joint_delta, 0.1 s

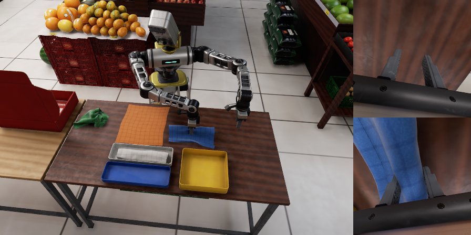R joints 85 -6 -94 57 -92 84 -13, 490 75 29, 0 0 -100, -97 24 0, 39. L joints 100 39 -98 56 -83 93 -87, 571 329 142, 0 0 -100, -97 24 0, 40. Torso joints 339. Base. Camera 1439 -166 1159, -68 11 -72, 15 99 0

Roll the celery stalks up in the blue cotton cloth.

R504500503501503505500490 B500500500
